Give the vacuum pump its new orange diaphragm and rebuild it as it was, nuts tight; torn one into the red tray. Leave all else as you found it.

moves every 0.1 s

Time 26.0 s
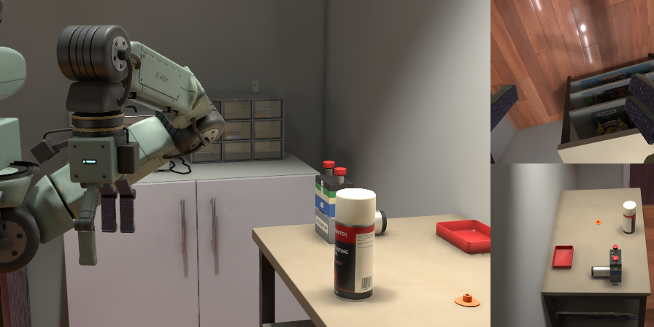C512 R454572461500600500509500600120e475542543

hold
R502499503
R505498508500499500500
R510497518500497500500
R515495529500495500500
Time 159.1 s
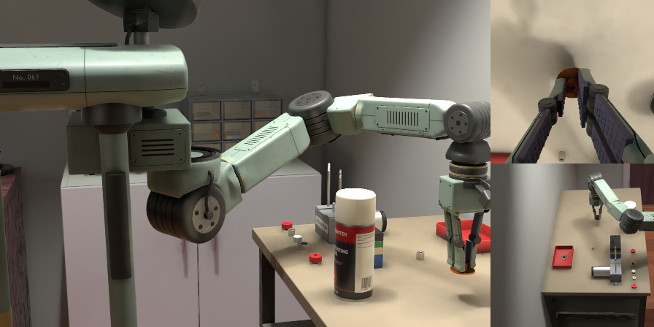C512 R596605542500600500402500478014e535551609

R488469539
R486475545
R485483548
R485488549
R485492551
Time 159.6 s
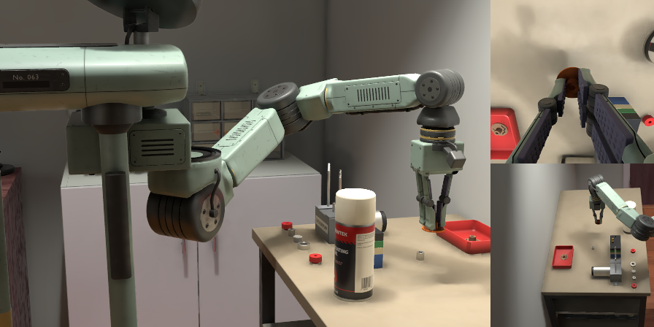C512 R588592568501600500402501478014e519548622

R485495551
R484497550
R484498550
R484499552
R485500551
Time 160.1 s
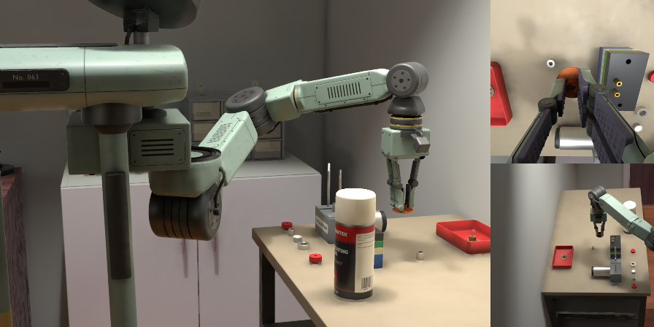C512 R579591595500600499402500479014e502551633

R485500550
R484500551
R484500552
R485500550
R485500550
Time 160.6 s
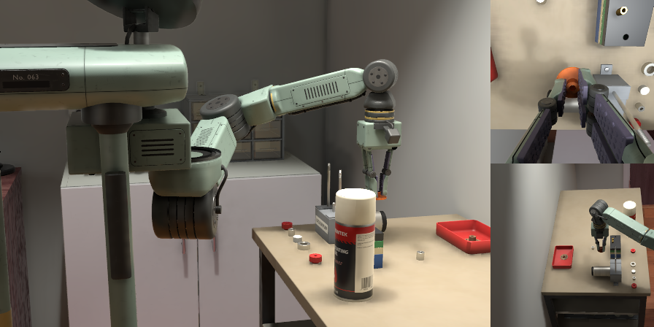C512 R571591619500600499402500479014e487555639

R483500548
R477501539e471498503
R470503525e464488499
R467503509e463490498
R468504499
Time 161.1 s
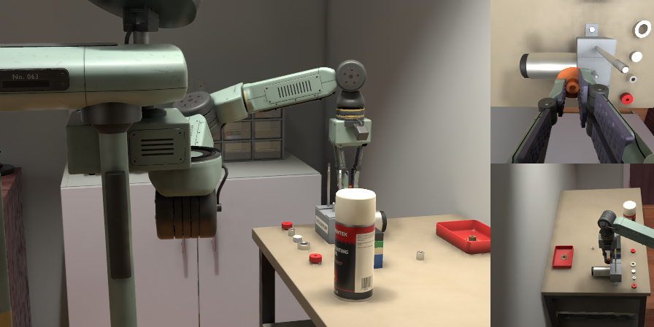C512 R556592635501600500402501479014e471554640

R475506495
R482508496
R490508497
R496507498
hold
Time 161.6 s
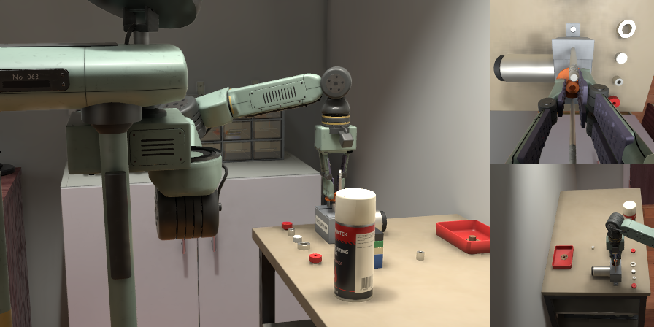C512 R549596634500600500402500478014e462556640

R500502500
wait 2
R500501500
R500502500
R500506501
R500510500
